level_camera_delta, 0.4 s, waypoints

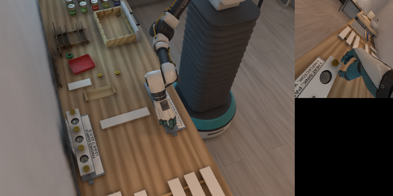R 94 1068 659, 2 100 -4, 43 -4 -90, 27, tips 15 26 125, 24 68 126, 7 68 126, -10 40 66, -22 40 59. Base. Camera 1158, 0 80 60, 100 0 0

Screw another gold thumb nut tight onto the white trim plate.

R525501498499497500499t500500500i500499500m500500500r500500500l500500500 B500500500
